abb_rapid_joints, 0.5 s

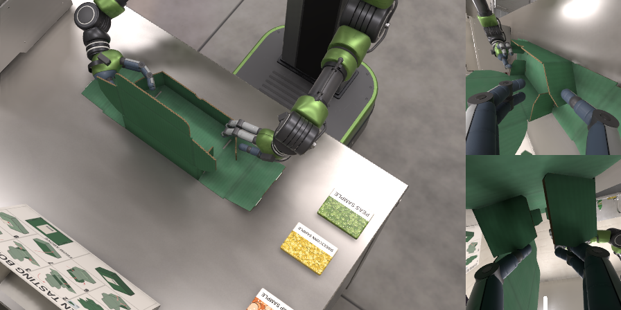R joints 18 17 51 90 -64 162, 585 -140 81, 3 99 -11, -99 5 13, 36, tips 0 -27 145, 12 26 147, -12 25 147. L joints 6 12 84 17 -97 -85, 554 125 82, 12 -83 -55, -11 54 -84, 56, tips 0 37 146, 12 -36 146, -12 -35 146. Torso joints 780. Base. Camera 1179 577 1752, -32 -24 -92, -58 81 -1
T_ROB_R: MoveAbsJ [17.9,17.2,51.0,89.7,-64.0,162.4], vmax, fine, tool0;
T_ROB_R: g_MoveTo 35.8;
T_ROB_R: Set_thumb [0.0,-27.4,145.4];
T_ROB_R: Set_index [11.5,25.8,147.1];
T_ROB_R: Set_middle [-11.5,25.1,146.6];
T_ROB_L: MoveAbsJ [6.4,12.0,84.2,17.0,-96.6,-84.8], vmax, fine, tool0;
T_ROB_L: g_MoveTo 55.8;
T_ROB_L: Set_thumb [0.0,37.2,145.7];
T_ROB_L: Set_index [11.5,-36.0,146.4];
T_ROB_L: Set_middle [-11.5,-35.4,146.3];
Set_torso [780.0];
Set_base [0.0,0.0,0.0];

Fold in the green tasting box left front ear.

T_ROB_R: MoveAbsJ [17.7,18.2,47.6,90.4,-63.8,160.6], vmax, fine, tool0;
T_ROB_R: g_MoveTo 47.7;
T_ROB_R: Set_thumb [0.0,-38.2,147.2];
T_ROB_R: Set_index [11.5,27.2,147.6];
T_ROB_R: Set_middle [-11.5,24.8,146.5];
T_ROB_L: MoveAbsJ [-0.6,13.9,82.1,14.9,-92.6,-83.2], vmax, fine, tool0;
T_ROB_L: g_MoveTo 55.7;
T_ROB_L: Set_thumb [0.0,36.9,145.1];
T_ROB_L: Set_index [11.5,-36.0,146.3];
T_ROB_L: Set_middle [-11.5,-35.8,146.4];
Set_torso [779.0];
